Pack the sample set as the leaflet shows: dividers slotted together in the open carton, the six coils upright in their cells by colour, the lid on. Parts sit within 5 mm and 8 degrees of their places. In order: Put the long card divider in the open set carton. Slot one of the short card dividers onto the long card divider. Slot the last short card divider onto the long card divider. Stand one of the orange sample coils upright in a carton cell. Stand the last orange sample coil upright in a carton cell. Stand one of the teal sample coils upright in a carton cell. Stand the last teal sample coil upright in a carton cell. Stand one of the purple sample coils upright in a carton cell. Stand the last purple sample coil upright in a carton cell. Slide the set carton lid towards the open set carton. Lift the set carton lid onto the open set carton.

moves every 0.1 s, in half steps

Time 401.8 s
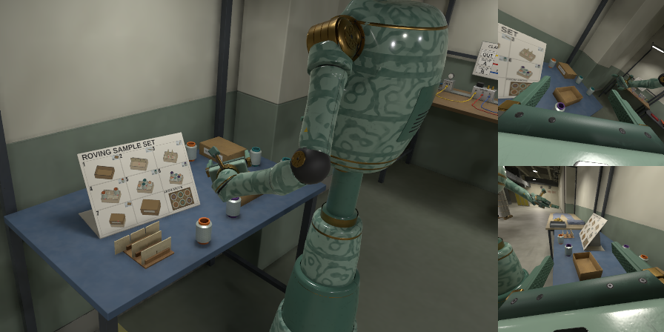C526 R580663689417507445446469578110e630609668 L496650574499506600594465503110e543607479

hold
hold
R499500503501500497500
R498502507503498495500
R498504511504498492500
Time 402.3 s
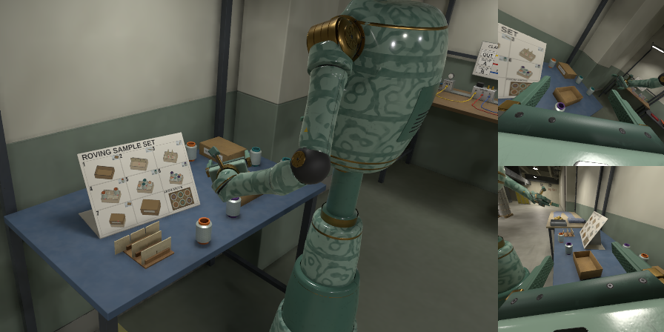C526 R580664690417510444444470577110e630609668 L496650574499506600594465503110e543607480

R495504516506498487500
R493506522509498484500
R492510526513496481500
R491512530516496478500
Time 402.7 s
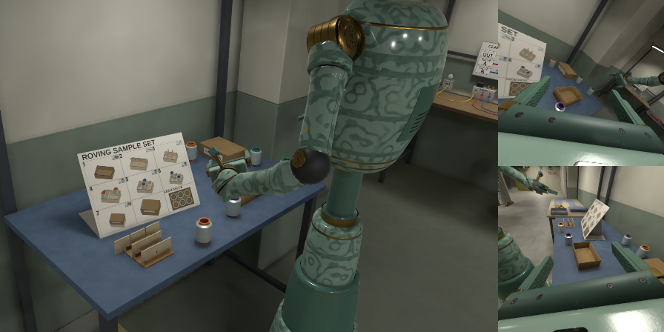C526 R578665695421524444439471574110e630608670 L496650574499506600594465503110e543607480

R489514535521496476500e512492511
R487516542525498473500e515490512
R486516547528498471500e513488513
R486516551535498471500e513488513
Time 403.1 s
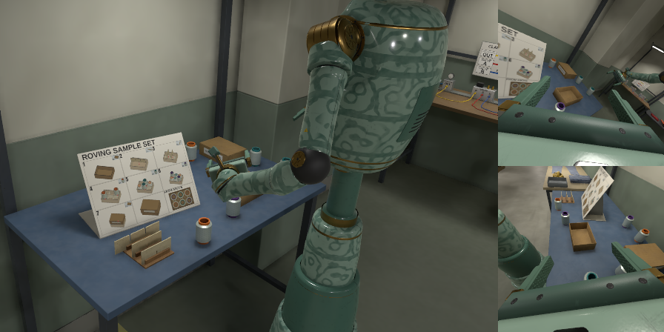C526 R575669704430550449431471567110e632605673 L496650574499506600594465503110e543607479

R483516556541498471500e513486513
R481514561546498474500e513484514
R478510567554496478500e516484516
R473504568559494480500e518484515
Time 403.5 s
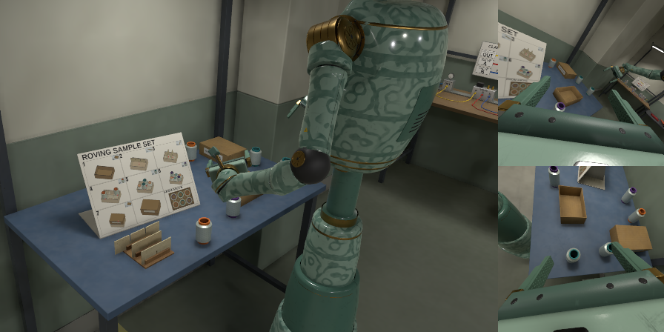C526 R571672718443576469423464552110e634602676 L496650574499506600594465503110e543607480

R466494569564492484500e518482515
R457482565569488491500e520480516
R447470554570482500500e520480516
R436460536570476508500e522480516
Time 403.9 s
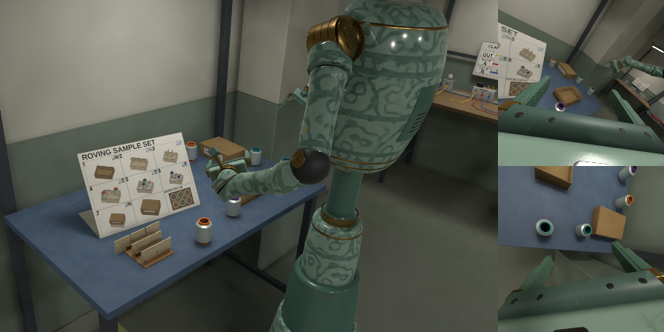C526 R561668731448585504417449521110e638598680 L496650574499506600594465503110e543607480

R425450515570470514500e522476516
R416436488568462521500e522474516
R407416468573452528500e521470518
R406390465580442530500e514464523
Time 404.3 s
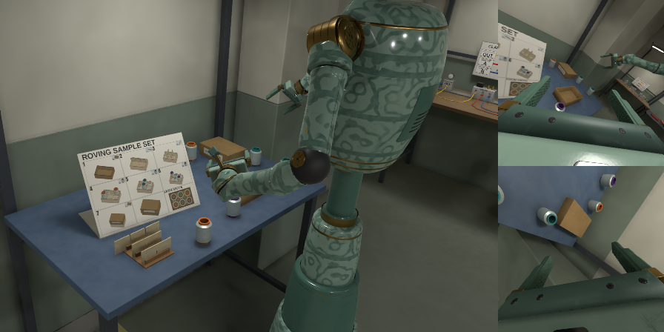C526 R542653728430566527429439465110e642592684 L496650574499506600594465503110e543607479

R410364471590436529500e507458527
R420348483597438524500e501456529
R428340482600440521500e497454528
R439342470601440518500e496452527
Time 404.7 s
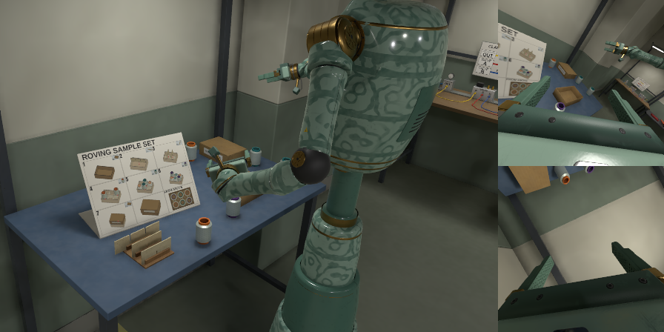C526 R526621724409533525467479408110e642583689 L496650574499506600594465503110e543607480

R452350453605440517500e500450523
R467368435603442518500e503452522
R481390420600442515500e504456518
R496412413599442511500e507456515
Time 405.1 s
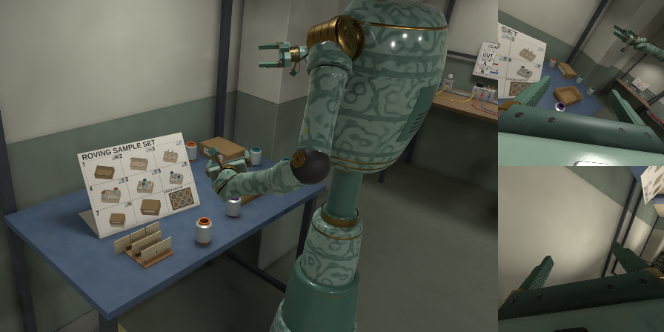C526 R519595709401513499507549413110e643573694 L496650574499506600594465503110e543607480

R508434413596442508500e509454514
R520456415594444504500e510456511
R531476422592446503500
R539492434589448499500
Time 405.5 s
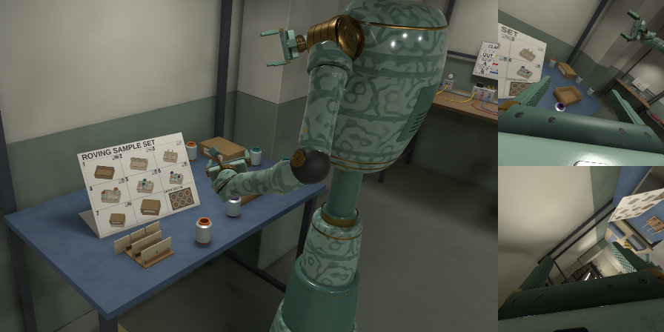C526 R524587691407522470530591473110e645563696 L496650574499506600594465503110e543607480

R544508449583450497500
R548518467581454496500
R552524480578458493500
R552528493573460490500
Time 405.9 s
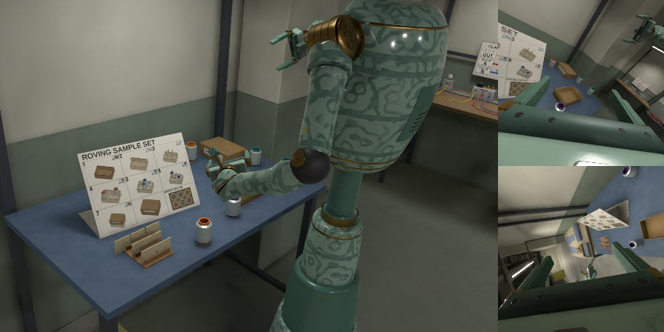C526 R535591684421547461533586538110e649556697 L496650574499506600594465503110e543607480

R551528506568464489500
R550528517564468489500
R549524526559472488500
R546520531557476487500
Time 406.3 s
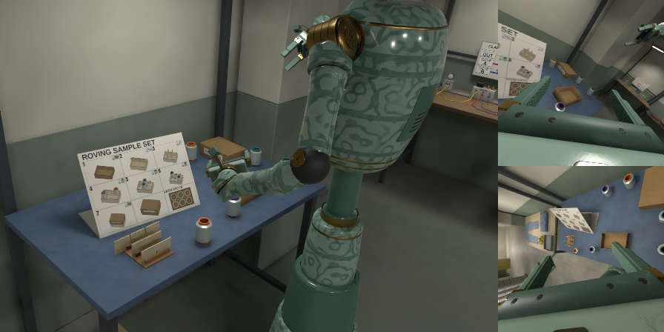C526 R545597688434569472525556579110e653551696 L496650574499506600594465503110e543607480

R541516535552480486500
R538512536546482486500
R534506537540484488500
R531504534536488488500
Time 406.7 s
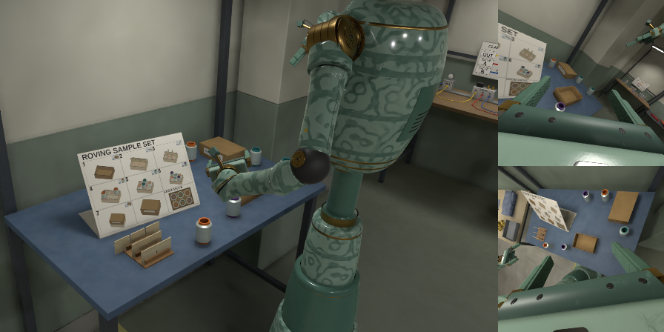C526 R553600696443582489517524595110e656549695 L496650574499506600594465503110e543607480

R527502531530490490500
R524500528527492491500
R518498523523494492500
R515498518517496494500e504490499
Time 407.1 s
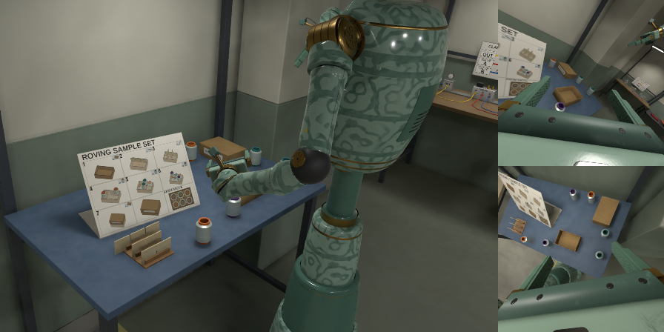C526 R558600701449586502512505599110e658548694 L496650574499506600594465503110e543607480

R511498513513496495500
R507498508508498497500
R503500503
hold
hold
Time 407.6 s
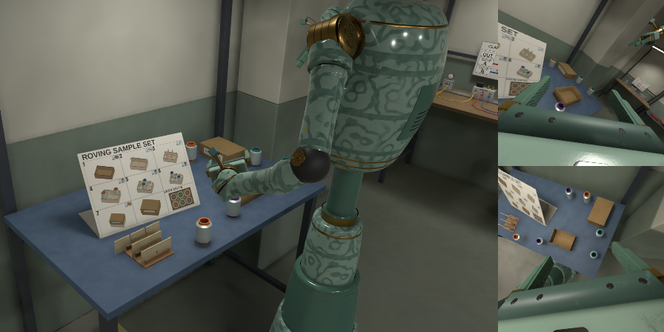C526 R559600703450587505511500599110e659547694 L496650574499506600594465503110e543607480

hold
L500498500
L500494506501504502500
L499490517501508504500
L497484528502512506500
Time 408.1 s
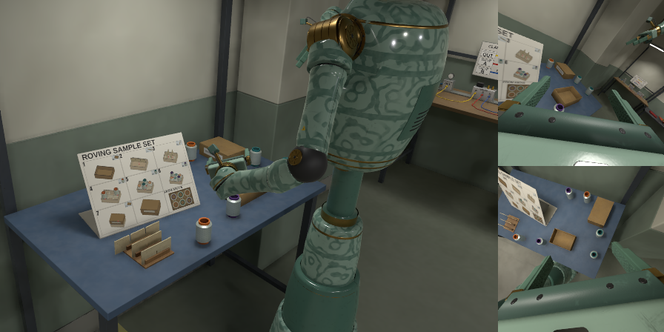C526 R559599703450587505511500599110e659547694 L496648576503506600594467499110e541607481

L496476537503518508500
L496470544503524509500
L495466546502528512500
L495462546501532515500
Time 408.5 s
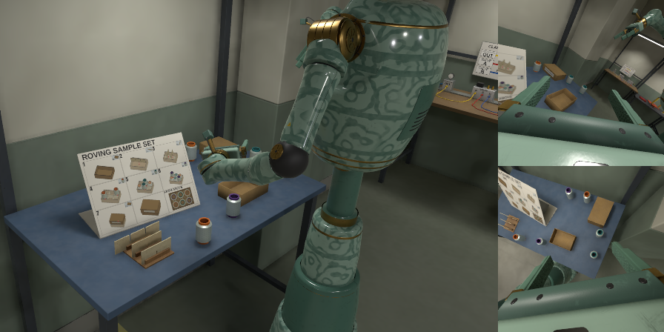C526 R559599703450587505511500599110e659547694 L495642586520505598595474481110e531607485

L494460544498534518500
L488458540494536521500e415480525
L484458533491536522500e411470524
Re500496500 L478460522487534523500e414458525
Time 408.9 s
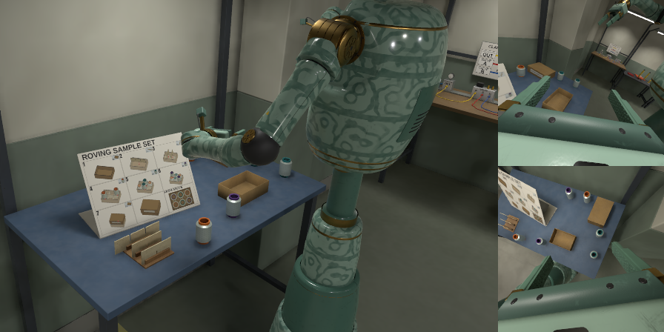C526 R559600703450587505511500599110e659548694 L493633594544514589590487458110e514603491

L468460513482532527500e416446526
L460464501478530529500e420438525
R502500499 L453464491475526527500e426432519
L442460479472522529500e433426514
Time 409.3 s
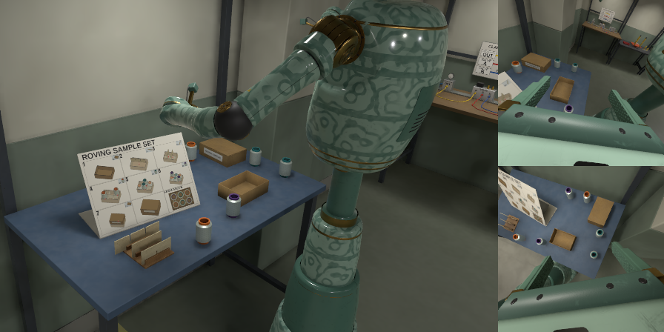C526 R559600703450587505511500599110e659547694 L484626594556538574581496441110e497590496

L435460469470516529500e444422509
L427456459470510529500e454420501
L425454454471504527500e463422496
L427452447470500525500e472426493
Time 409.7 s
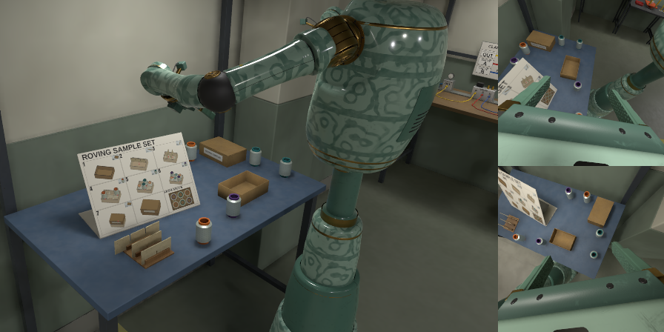C526 R559600703450587505511500599110e659547694 L468617585549564559578499437110e487574497

L430452443472496522500e482434489
L434452442475494519500e487438487
L441454444479492518500e491444486
L448456448480490515500e495452487
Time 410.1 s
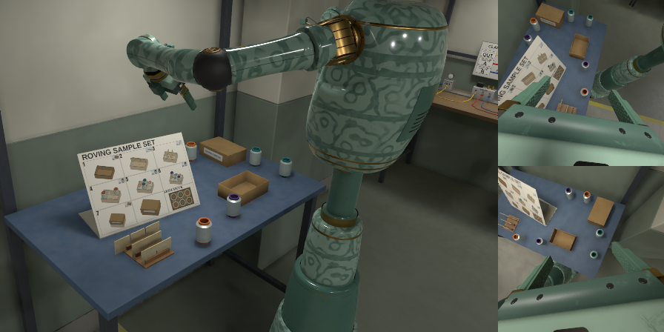C526 R559600703450587505511500599110e659547694 L454607573536580549581500441110e484560494

L458462451483490512500e501462485
L467468458486490509500e502468487
L473474465490492508500e502476489
L481482475494494506500e503484490
